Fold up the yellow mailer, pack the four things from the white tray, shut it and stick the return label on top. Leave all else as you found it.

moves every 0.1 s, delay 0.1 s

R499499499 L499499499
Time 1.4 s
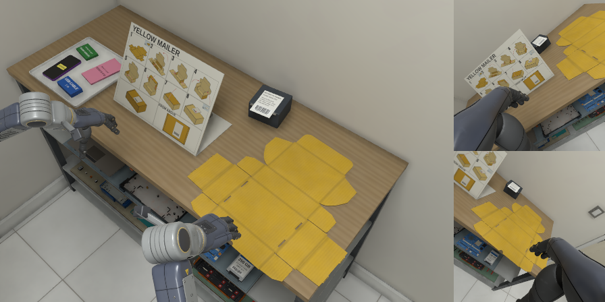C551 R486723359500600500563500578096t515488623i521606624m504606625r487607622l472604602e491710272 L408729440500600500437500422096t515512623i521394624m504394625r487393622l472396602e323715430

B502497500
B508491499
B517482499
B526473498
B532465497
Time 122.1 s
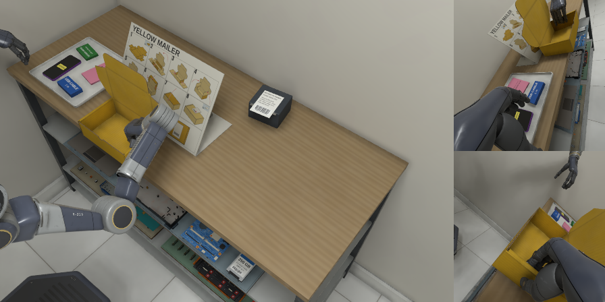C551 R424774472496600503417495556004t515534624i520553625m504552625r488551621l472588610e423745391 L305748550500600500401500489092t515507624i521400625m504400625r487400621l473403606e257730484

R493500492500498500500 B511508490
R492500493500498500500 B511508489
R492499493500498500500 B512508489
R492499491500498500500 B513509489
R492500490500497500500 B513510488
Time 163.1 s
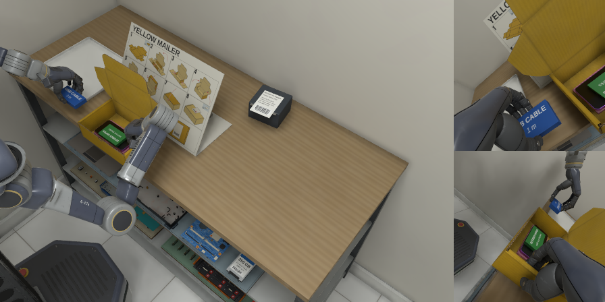C551 R424773472496600503418495556004t515533624i521553625m504552625r487551621l472588610e420757398 L364760517501600501434501425044t516483624i521424625m504424625r488424621l473427609e273705534

Ri499486494 L542499462t499480496m501506499r500502500e586510512
L544499463500499500500e584509501
L543500463500499500500e578507492
Ri497487495r501498499 L543501464e571506484
L542504467500499500500e561505481
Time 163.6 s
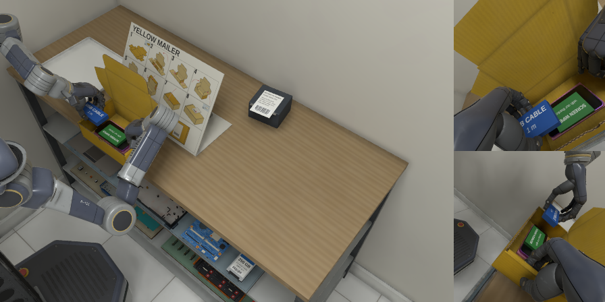C551 R425774472496600503418495557004t515533624i524553625m504552625r487551621l472588610e420757398 L387760497500600500436500423044t515483624i521424625m504424625r488424621l473427609e318709539

L532517478e540509483
L520530490e518514489
Rt499521492i497486494 L509530498
L502522501
L499512501
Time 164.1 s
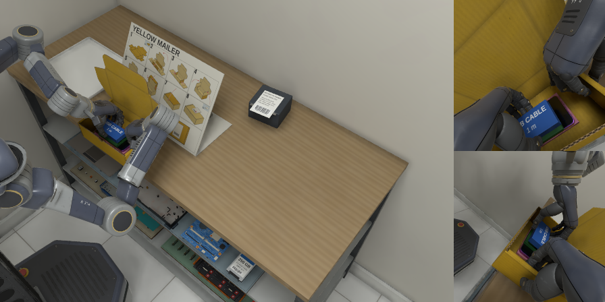C551 R425774471496600503418495557004t515533624i521553626m504552625r488551621l472588610e420757397 L400772490499600500437500422044t515483624i521424625m504424625r488424621l473427609e337715532

Ri499485493
hold
Ri501484492r500499499
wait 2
L498500500
hold
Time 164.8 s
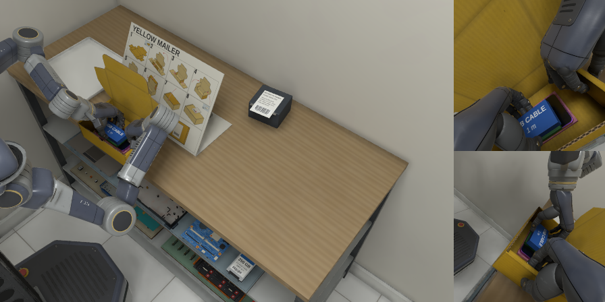C551 R425774471496600503418495556004t514533624i519552625m504552625r488552621l472588610e420757398 L400774490500600500437500422044t515483624i521424625m504424625r487424621l473427609e336717532

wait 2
Lt500490498i500506499m500503499r500501500
Lt499500500i500501500m500501500r500501500
Lt500501500i500498500m500498500r500498500l500498500
L499500500t500502500i500497500m500497500r500497500l500497500
Lt500503500i500496500m500496500r500495500l500495500
L499500500t500506500i500494500m500494500r500494500l500490500
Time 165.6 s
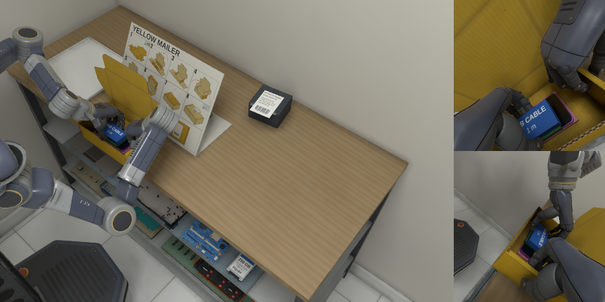C551 R425774471496600503418495556004t514533624i519552625m504552625r488552621l472588610e420757398 L400774490500600500437500422050t515486624i521421625m504421625r487421622l473425609e336717532

Rr500499500 Lt500504500m500496500l500490500
Ll500493500
hold
Ll500499500
L498490498
L497474497e502489502
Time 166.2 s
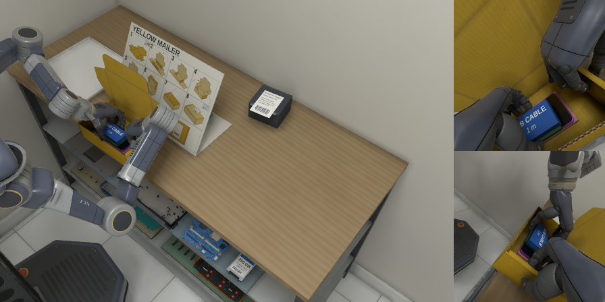C551 R425774471496600503418495556004t514533624i519552625m504552625r488552621l472588610e420757398 L400774490500600500437500422059t515490624i521416625m504417625r487416622l472414609e336717532

L490466502500501499500e492484508
L478468513499504497500e469482516
L467476524499506496500
L460485531499507495500
Rt502521492 L457492533498507494500e407497511
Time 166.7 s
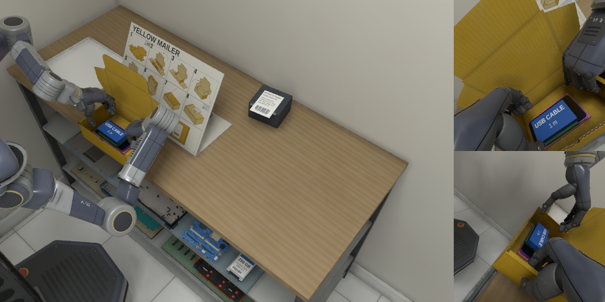C551 R425774471496600503418495556004t514533624i519552625m504552625r488552621l472588610e420757398 L392760495504600499433502426059t515491624i521416625m504417625r487416622l473414609e323710538

L457494533498508494500e397495498
L460494530499507494500e402495484
L465494526499506495500e414493474
L475496519499504496500e438492475
L488498509e473497486
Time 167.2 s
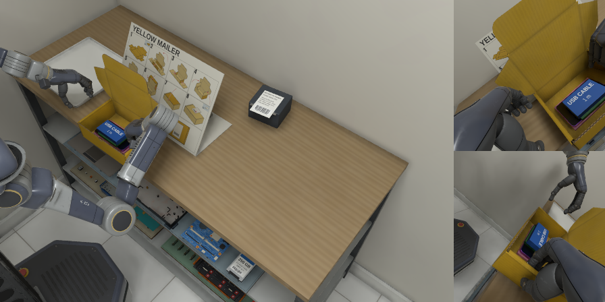C551 R424774471496600503418495556004t514533624i519552625m504552625r488552621l472588610e420757398 L371756512514599495424508436059t515491624i521416625m504417625r487416622l473414609e273707534

hold
hold
hold
hold
hold
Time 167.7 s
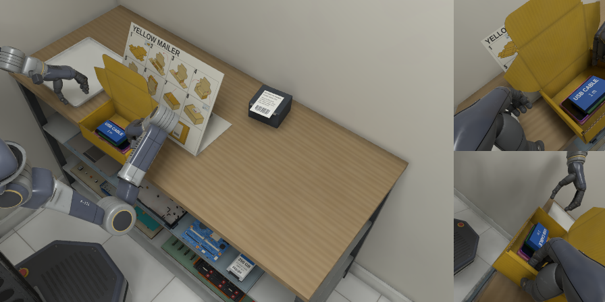C551 R425774472496600503418495556004t514533624i519552625m504552625r488552621l472588610e420757398 L368756514516599495423509436059t515491624i521416625m504417625r487416622l473414609e266706530

hold
hold
hold
B500497500
B501490501
B502483503
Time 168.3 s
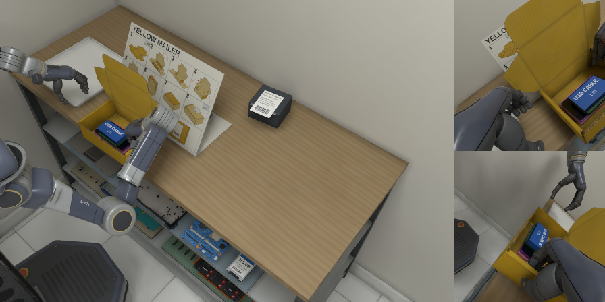C551 R425774471496600503418495556004t514533624i519552625m504552625r488552621l472588610e420757397 L368756514516599495423509436059t515491624i521416625m504417625r487416622l473414609e266706530

Rt502522492i501485494 B503476504
B503469504
B504463505
Ri497489495 B504458507
B505452508
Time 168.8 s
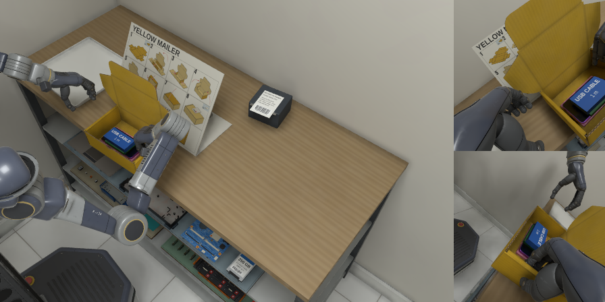C551 R434774463496600503417495555004t516533624i523552626m504552625r488552622l472588610e431757389 L377756505516599495424509435059t515491624i521416625m504417625r487416622l473414609e275706520

B506447508
Ri499486494 B507442508
B507438509
B507435510
B507433510
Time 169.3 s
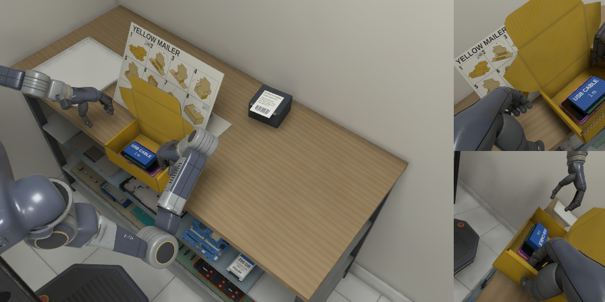C551 R455774447496600503415495552004t515534624i521553626m504553625r487552622l472588610e454757372 L396756487516599495426509433059t515491624i521416625m504417625r487416622l473414609e294706498

B507430510
B508429511
B508428511
B508428510
B508428510
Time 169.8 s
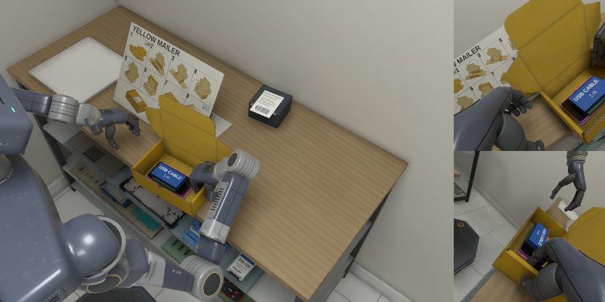C551 R481774426496600502413495549004t515534624i521553626m504553625r487553622l472588610e483757352 L421756464516599496429509430059t515491624i521416625m504417625r487416622l473414609e318706471

B508430511
B507432511
B507435510
B507438509
B506442508
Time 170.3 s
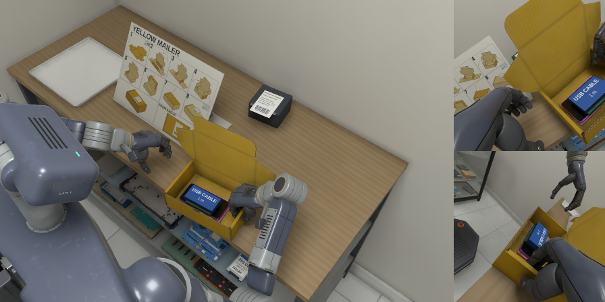C551 R509774406496600502411495546004t515534624i521553626m504553625r487553622l472588610e514757333 L447756442516599497432509427059t515491624i521416625m504417625r487416622l473414609e344706445

B506447508
B505452507
B505457507
B504463506
B503469505
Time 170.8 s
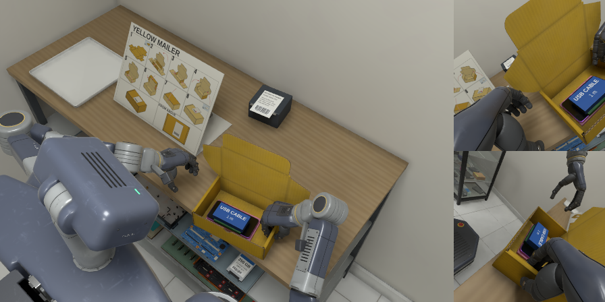C551 R530774393495600502410495543004t515534624i521553626m504553625r487553622l472588610e537757319 L468756426516599497434509425059t515491624i521416625m504417625r487416622l473414609e364706427

B502475503
B502482502
B501490501
hold
hold
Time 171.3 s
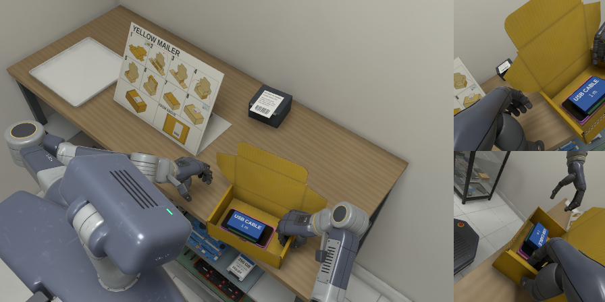C551 R540774387495600502409495542004t515534624i521553626m504553625r487553622l472588610e547757313 L477755419516599498435509425059t515491624i521416625m504417625r487416622l473414609e373706419

hold
hold
hold
R502500499 L502499500t500499500i500501500m500501500r500501500
R511499505500503500500 L511498512499503499500t500494500i500505500m500505500r500505500l500505500
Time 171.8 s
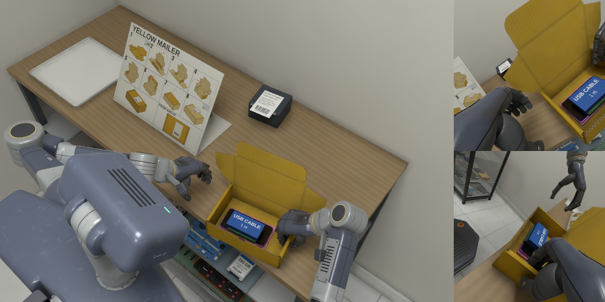C551 R539774387496600502409495542004t515534624i521553626m504553625r487553622l472588610e547757313 L476756420516599497435509425059t515491624i521416625m504417625r487416622l473414609e373706419

R521499511500506500500 L522497526498507498500
R527499515500507500500 L531496535497509498500t500495500i500505500m500504500r500504500l500504500e519491515
R529499516500507500500 L535494539497510497500t500495500m500501500l500502500e522491516
R529499516500508500500t503521492r501495498e510486510 L536493541497511496500t500499500m500501500e525494516
R528499515501508499500e510488510 L534494541497510496500t500494500i499504500m500502500e528499516
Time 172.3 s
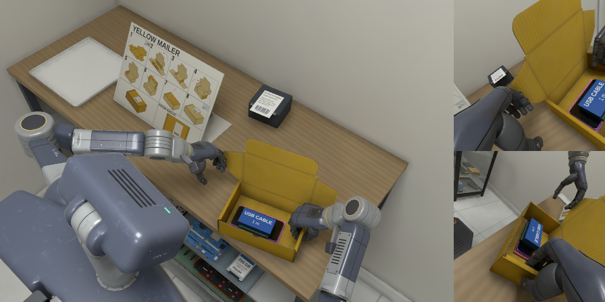C551 R550774393495600502414495550005t514533624i521552625m504554626r487555623l472588610e551752317 L488754434518598491426507433047t515484624i521422625m504422625r487421622l473419609e380703424

R526499515500508499500 L531494536497509497500t500501500i499500500m500501500e530505515
R524499514500507500500 L526494530498508497500i500499500e527506512
R514499508 L515497517m500499500e515507506
Rt504522491i499489495 Le506504502
R499499498500501499500
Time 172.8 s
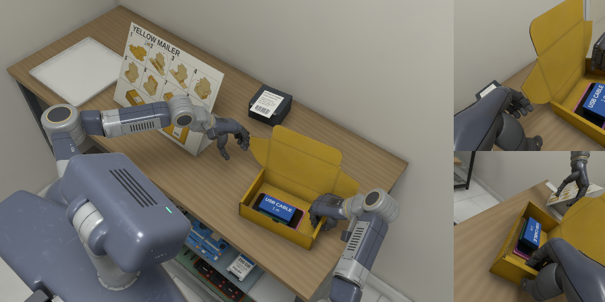C551 R563774401495600503420495560005t514533624i521551625m504554626r488555622l472588610e555745322 L503752451521596483417508445046t515483624i521423625m504423625r487421622l473420609e393704431

L499499498
hold
hold
R499499499500503500500
R498499499500506500500
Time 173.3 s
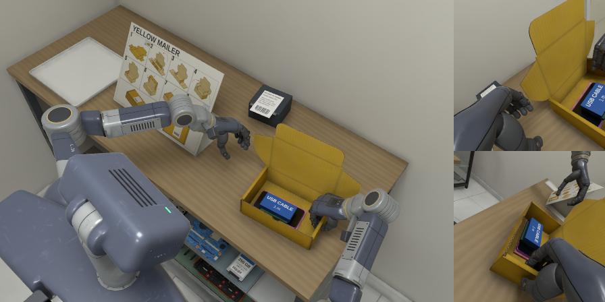C551 R563774401496600503420495560005t514533624i521552625m504553625r488554622l472588610e555746322 L503752452521596483417509444047t515484624i521422625m504422625r487421622l473420609e393705431

R497499498501508500500t505522492
R497498498501508500500
R498499499500508500500
R499499499500506501500
R499499499500504501500
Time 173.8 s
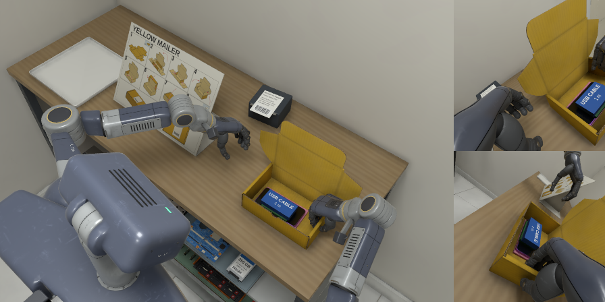C551 R562774401497600504428495570005t514533624i521551625m504553625r488555622l472588610e553749319 L503752451521596483417509444047t515484624i521422625m504422625r487421622l473420609e393705431

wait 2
Rt504517495i499492497m500496499r500496498
Rt501506499i500497499m500499500r500499499l500501500
Rt500499500i500501500m500501500r500501500
Rt500498500i500502500m500502500r500502500l500502499
Rt500497500i500503500m500504500r500503500l500503499
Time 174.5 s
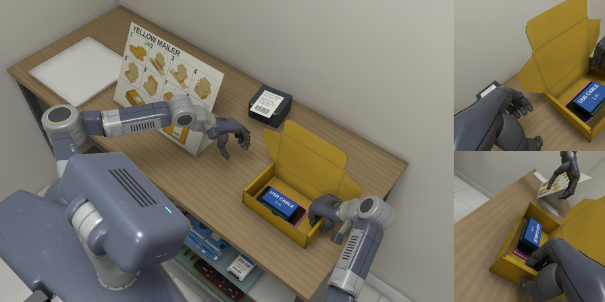C551 R561774401496600504431495572008t514531624i521553625m504554626r487556622l472588609e552750318 L503752451521596483417509444047t515484624i521422625m504422625r487421622l473420609e393705431

Rt500497500i500504500m500504500r500504500l500504498
Rt501492500i500513500m500512500r500512500l500507497
Rt501496500m500510499l501505498
Rt501500500r500507499l501502500
Ri500503500l501497501
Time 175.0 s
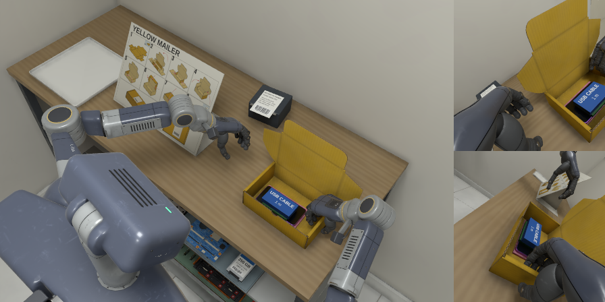C551 R561774401496600504431495572027t515524624i521565625m504566625r487568622l472596606e552750318 L503752451521596483417509444047t515484624i521422625m504422625r487421622l473420609e393705431

Rl500495502
R499498498l500496502
R499494498l500498501
R499480498l500496500
R498465497l500494500
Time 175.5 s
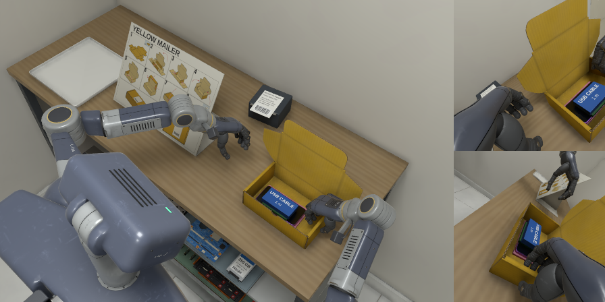C551 R561772401496600504431495572026t515526624i521567625m504567625r487568621l472589609e553750318 L503752451521596483417509444047t515484624i521422625m504422625r487421622l473420609e393705431

R497456495502503502500l500494500
R497456493505507504500l500494499
R498465492508510506500l499497500
R499475492509512508500l500495500
R499481493509513509500l500494500
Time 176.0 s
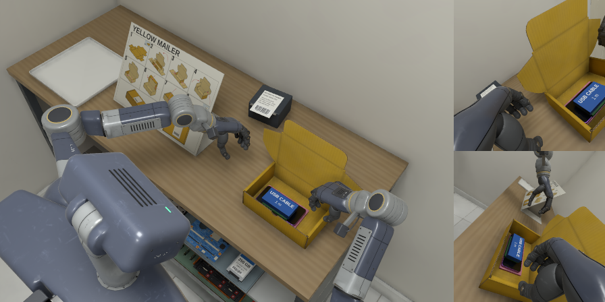C551 R560751398491599513440484579026t515526624i521567625m504567625r487568621l472579610e555748318 L503752451521596483417509444047t515484624i521422625m504422625r487421622l473420609e393705431

R500481493510514508500l500493500
R499481493510514508500l500494499
R498481493510513508500
R498482493510513508500e489513488
R498482492510513509500
